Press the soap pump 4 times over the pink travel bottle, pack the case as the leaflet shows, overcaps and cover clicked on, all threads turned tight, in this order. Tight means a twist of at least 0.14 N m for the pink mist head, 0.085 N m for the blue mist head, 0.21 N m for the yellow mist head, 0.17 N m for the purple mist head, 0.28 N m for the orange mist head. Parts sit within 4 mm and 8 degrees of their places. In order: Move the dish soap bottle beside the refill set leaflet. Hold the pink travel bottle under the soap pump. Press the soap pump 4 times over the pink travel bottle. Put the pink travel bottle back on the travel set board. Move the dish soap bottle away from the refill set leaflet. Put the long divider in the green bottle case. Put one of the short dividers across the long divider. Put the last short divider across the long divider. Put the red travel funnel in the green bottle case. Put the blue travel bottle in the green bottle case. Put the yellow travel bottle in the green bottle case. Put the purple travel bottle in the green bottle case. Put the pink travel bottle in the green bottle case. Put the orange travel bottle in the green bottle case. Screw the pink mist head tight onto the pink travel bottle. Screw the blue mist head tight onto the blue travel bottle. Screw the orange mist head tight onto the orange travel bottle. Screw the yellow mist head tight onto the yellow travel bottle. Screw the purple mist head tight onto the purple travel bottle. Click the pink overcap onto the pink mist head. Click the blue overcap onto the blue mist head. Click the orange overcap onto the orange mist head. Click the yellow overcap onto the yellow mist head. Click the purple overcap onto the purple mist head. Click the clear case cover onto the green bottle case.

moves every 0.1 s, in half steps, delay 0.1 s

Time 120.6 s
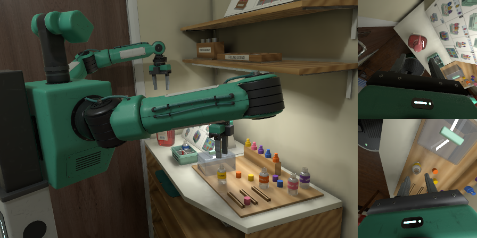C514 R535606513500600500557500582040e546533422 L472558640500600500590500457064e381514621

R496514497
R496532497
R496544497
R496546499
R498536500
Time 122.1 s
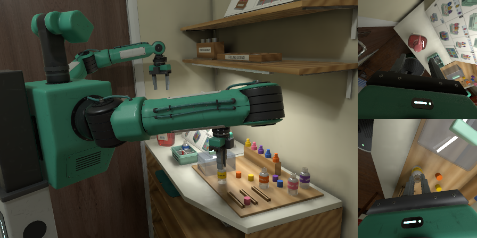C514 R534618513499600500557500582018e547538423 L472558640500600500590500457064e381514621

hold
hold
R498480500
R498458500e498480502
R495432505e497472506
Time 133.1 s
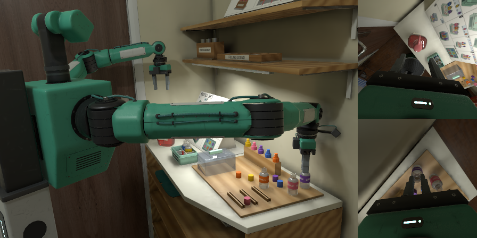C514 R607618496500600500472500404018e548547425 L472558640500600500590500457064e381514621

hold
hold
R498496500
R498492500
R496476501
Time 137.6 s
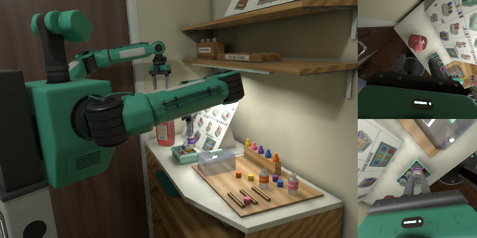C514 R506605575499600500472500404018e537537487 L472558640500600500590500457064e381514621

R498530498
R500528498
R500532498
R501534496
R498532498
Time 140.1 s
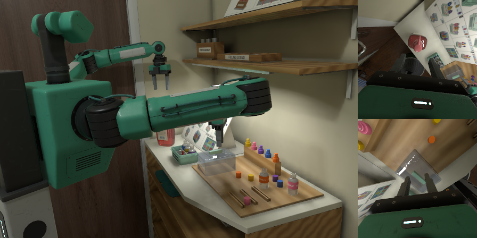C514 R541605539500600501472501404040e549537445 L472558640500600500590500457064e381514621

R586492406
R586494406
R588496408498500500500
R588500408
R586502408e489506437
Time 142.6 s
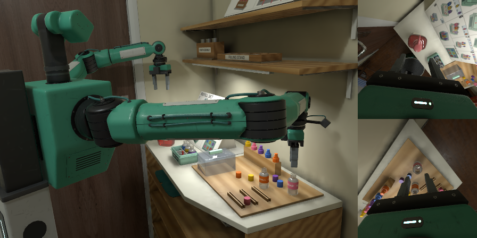C514 R593606486500600500472500404040e543542406 L472558640500600500590500457064e381514621

R496514499
R496532499
R496542499
R498542500
R498534500
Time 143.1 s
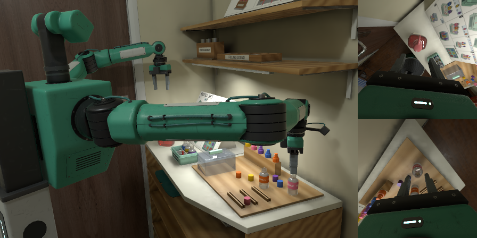C514 R593615486500600500472500404040e544544407 L472558640500600500590500457064e381514621

R496522499
R496510499
hold
hold
R498496502500500500473
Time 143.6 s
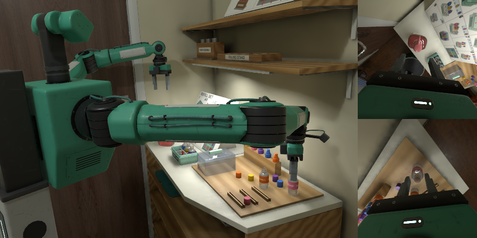C514 R593618486500600500472500404040e544545407 L472558640500600500590500457064e381514621

hold
hold
R496498499
hold
R496498499500500500494
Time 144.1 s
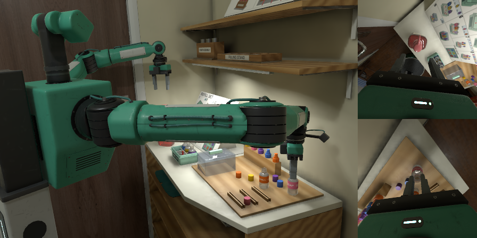C514 R593618486500600500472500404018e544545407 L472558640500600500590500457064e381514621

R498498500
hold
hold
R494478499
R484460499
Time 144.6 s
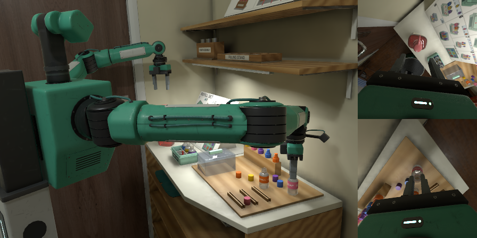C514 R593617486499600500472500404018e544545407 L472558640500600500590500457064e381514621

R449454503
R412458504
R389460504
R379460505e484488465
R377458506e488486476
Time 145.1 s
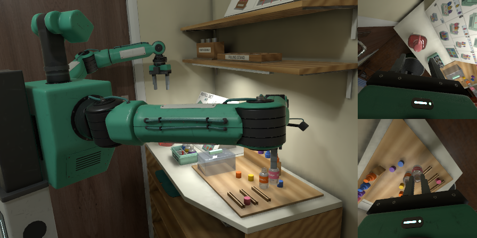C514 R570606487501600500472500404018e540543398 L472558639500600500590500457064e381514621

R376458510
R380464525
R386470546
R401478574
R416486595e536474604
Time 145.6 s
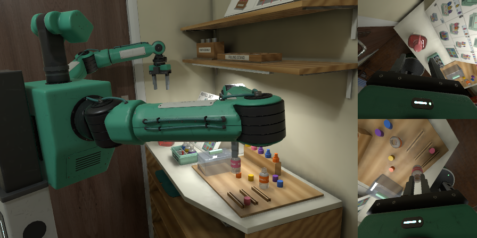C514 R539597497500600500472500404018e542539403 L472558639500600500590500457064e381514621

R428492607e534468618
R435496612
R439498613
R441498613
R441496613502500498500e501490632
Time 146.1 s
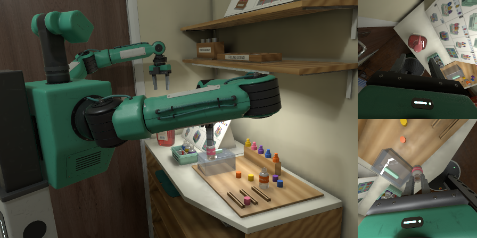C514 R521596527499600499472499404018e548534438 L472558640500600500590500457064e381514621

R441498613e491490630
R441498613e481492629
R441498613e471494629
R441496613
R441498611
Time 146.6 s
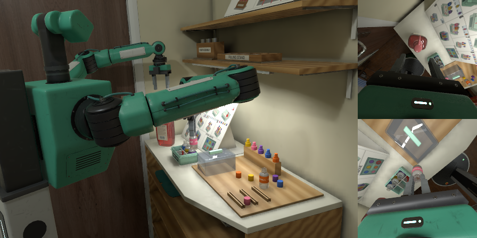C514 R505596559500600499472499404018e542531474 L472558640500600500590500457064e381514621

R443498612
R444498610
R449498601
R456498586
R471506558
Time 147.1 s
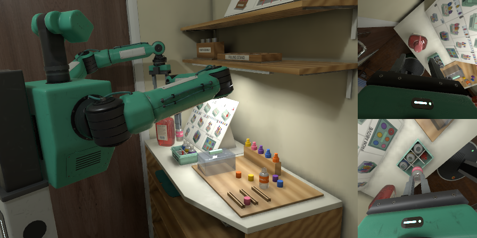C514 R490596588499600499472499404018e527533502 L472558640500600500590500457064e381514621

R486514530
R498512510
hold
hold
hold
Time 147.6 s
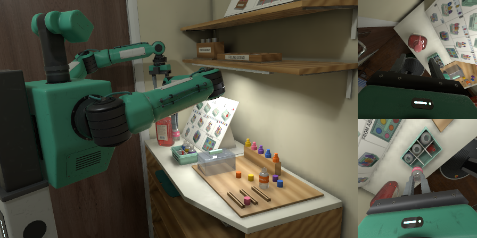C514 R488599592500600500472500404018e524535506 L472558640500600500590500457064e381514621

hold
hold
hold
hold
hold
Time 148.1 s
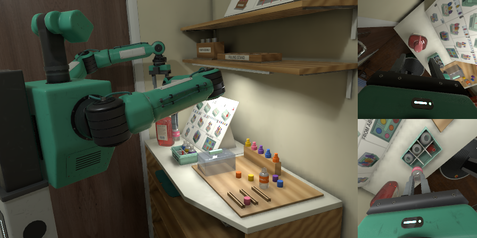C514 R488599592500600500472500404018e524535506 L472558640500600500590500457064e381514621

R501498494
R503498494
hold
hold
hold
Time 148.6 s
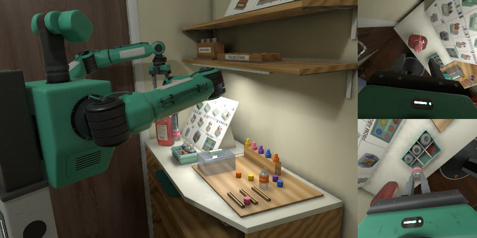C514 R488599592500600500472500404018e524535505 L472558640500600500590500457064e381514621

R498516498
R500534500502500502500
R500540500e499522504
R500534500
R498530498
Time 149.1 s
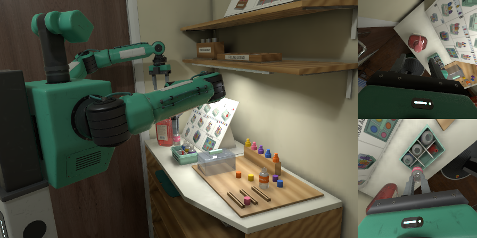C514 R488607592499600500472500404018e524539506 L472558640500600500590500457064e381514621

R498528498
R501530496
R501532496
R501532496
R500530498
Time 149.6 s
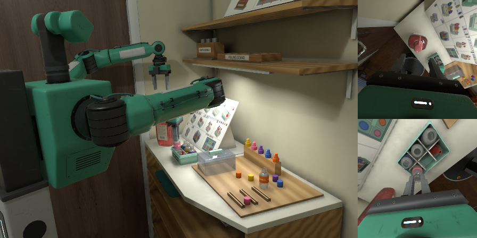C514 R488616592499600500472500404018e524544506 L472558640500600500590500457064e381514621

R500522498
R498516498
hold
hold
hold
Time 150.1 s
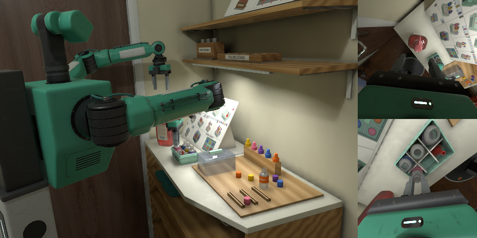C514 R488619592499600501472500404018e524546507 L472558640500600500590500457064e381514621

R501502496500500500512
hold
hold
hold
R498486498
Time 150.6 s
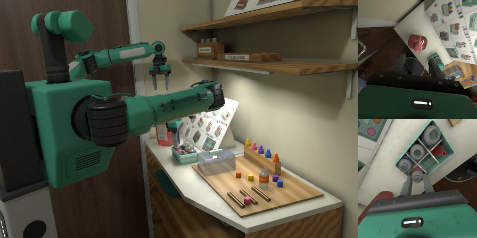C514 R488620592499600501472500404030e524546507 L472558640500600500590500457064e381514621

R501466496
R516456480500500500510
R541460451
R564470426
R577478410
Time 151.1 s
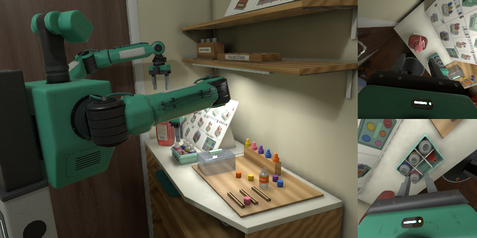C514 R497611583499600501472500404040e532541497 L472558640500600500590500457064e381514621

R583482403e556484402
R583486401
R583486403
R584488403
R584490403
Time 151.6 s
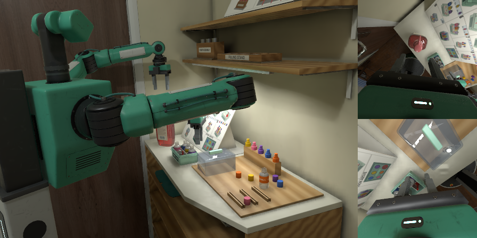C514 R520607557499600501472501404040e545538467 L472558640500600500590500457064e381514621

R585492401e521496396
R585494401
R583494403
R582496405
R583496403e498504408
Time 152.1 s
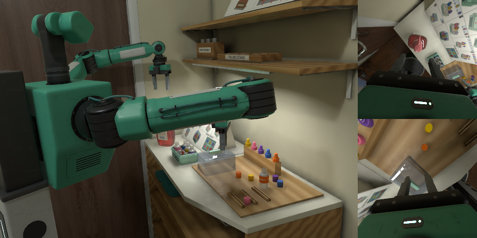C514 R544606531499600501472501404040e549538437 L472558640500600500590500457064e381514621

R583498403e493500413
R582498405
R577498410
R569498419
R557500433
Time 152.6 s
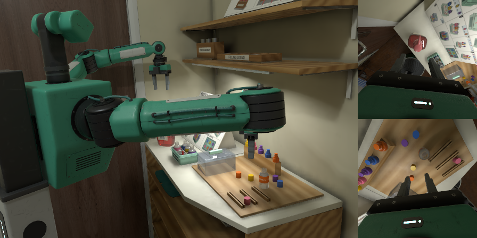C514 R566606506499600501472501404040e546540414 L472558640500600500590500457064e381514621

R539500454
R521498475498500498500
hold
hold
hold
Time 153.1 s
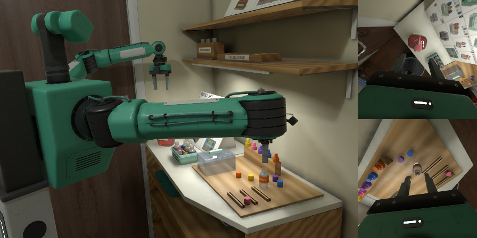C514 R572606499500600500472500404040e544541410 L472558640500600500590500457064e381514621

hold
hold
hold
hold
hold
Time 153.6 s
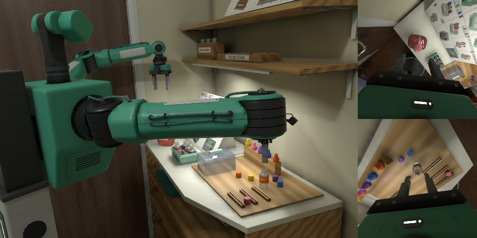C514 R572606499500600500472500404040e544541410 L472558640500600500590500457064e381514621

hold
R496498501
hold
R496496501
hold
